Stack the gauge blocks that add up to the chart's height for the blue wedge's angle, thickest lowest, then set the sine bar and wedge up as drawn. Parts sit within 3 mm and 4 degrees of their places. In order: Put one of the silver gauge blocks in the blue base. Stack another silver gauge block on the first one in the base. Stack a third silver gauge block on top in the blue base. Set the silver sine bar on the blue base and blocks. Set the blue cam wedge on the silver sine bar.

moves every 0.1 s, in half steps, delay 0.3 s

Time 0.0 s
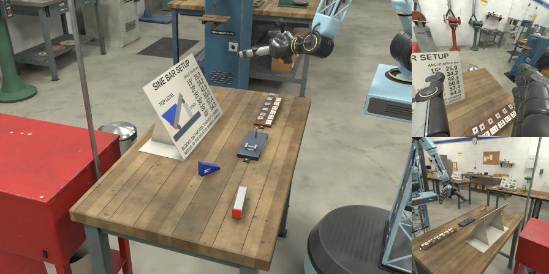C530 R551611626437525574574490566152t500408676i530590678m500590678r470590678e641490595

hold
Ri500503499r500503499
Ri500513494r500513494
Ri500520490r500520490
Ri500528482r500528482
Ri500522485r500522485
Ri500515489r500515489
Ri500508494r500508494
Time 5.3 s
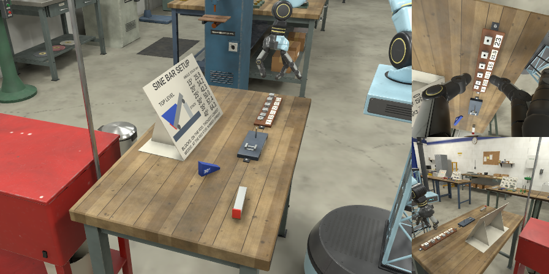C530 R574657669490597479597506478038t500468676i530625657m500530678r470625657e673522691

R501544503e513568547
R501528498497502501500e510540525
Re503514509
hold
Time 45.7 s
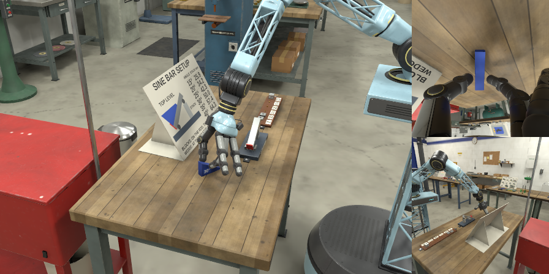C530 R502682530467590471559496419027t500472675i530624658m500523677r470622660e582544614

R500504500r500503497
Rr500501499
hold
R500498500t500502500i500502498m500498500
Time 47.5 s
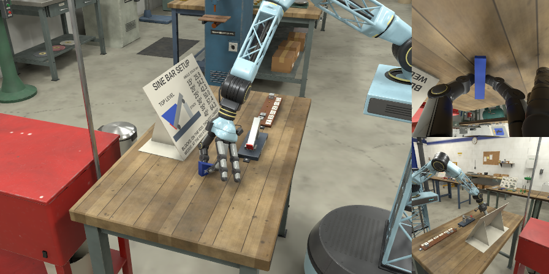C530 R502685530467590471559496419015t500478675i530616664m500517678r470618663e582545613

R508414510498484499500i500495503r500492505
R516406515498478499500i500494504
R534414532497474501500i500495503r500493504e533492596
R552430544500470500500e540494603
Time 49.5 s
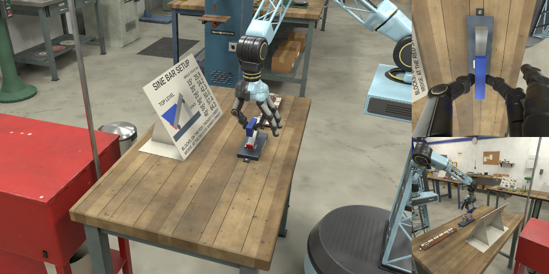C530 R542664561505600504594496466015t500479675i530595677m500517678r470595676e594535638

hold
R500500500499500497500
R500504500501498496500
R500508500
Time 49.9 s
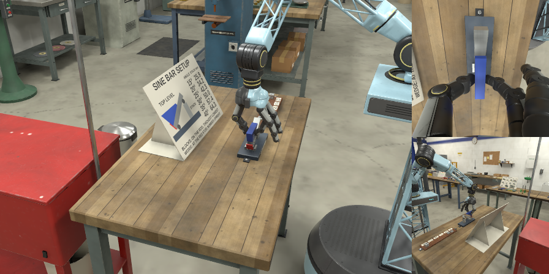C530 R542667561505600505594497466015t500479675i530595677m500517678r470595676e593536637

R502510501
R502510501
R500510500
R500510500
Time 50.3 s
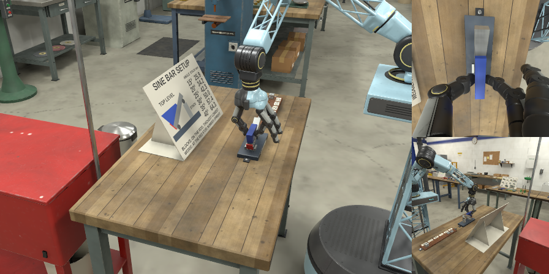C530 R542669561507600506594495467015t500479675i530595677m500517678r470595676e592538637

R500508500
hold
hold
hold
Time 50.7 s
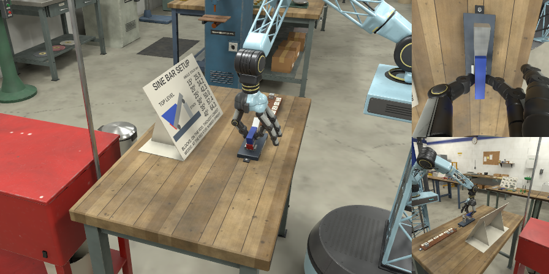C530 R542672561507600506594495466015t500479675i530595677m500517678r470595676e591540637

R502500501
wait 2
R501504503t500513496m500480492
Rt500501500m500499500
Rt500499500m500501500
hold
R502502501t500499500
R500496500t500499500m500500499
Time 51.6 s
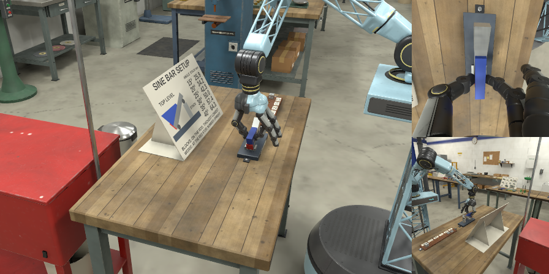C530 R542672561507600506594495467017t500478676i530595677m500519678r470595676e591540637

R500484500t500495500i500502499m500504500r500502499
R500472500t500490500i500516491m500511500r500515492
R500456500t500487500i500517491m500514500r500517491e515484510
R503444499t500491500i500516490m500510500r500516490e521478512
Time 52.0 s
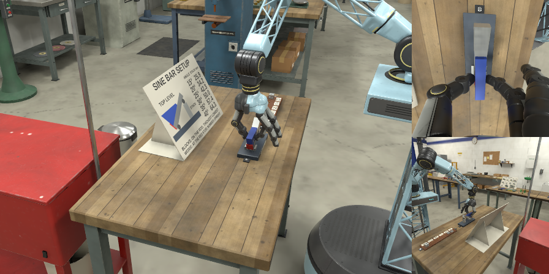C530 R542672561507600506594495466020t500476676i530595677m500520678r470595676e591539637

R506434502t500496500i500515489r500515489e528466509
R512426503i500512490m500501500r500513490
R517428504i500510492r500510492
R521436504i500506495
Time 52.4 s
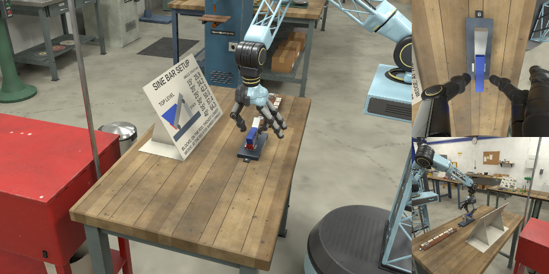C530 R542662561507600506594495466044t500465676i530612667m500533678r470612667e596534639

R523446505r500502498
R523454505r500502499
R518462505
R515472503
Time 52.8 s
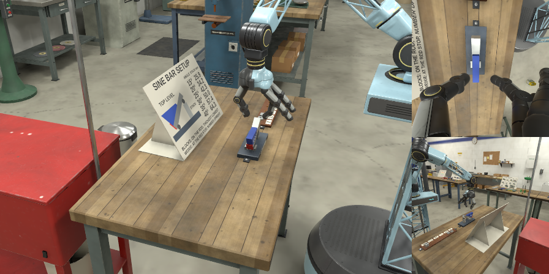C530 R546648562507600506594495466045t500465676i530623658m500533678r470623658e604524640

R509484501
hold
hold
hold
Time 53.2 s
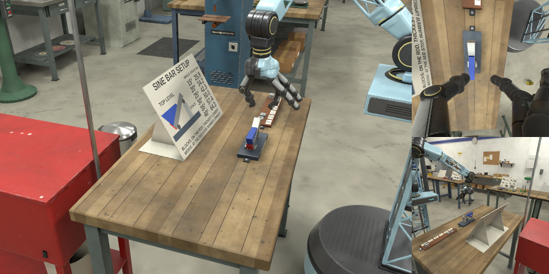C530 R550640563507600506594495466045t500465676i530624657m500533678r470625657e608520641

hold
hold
hold
hold
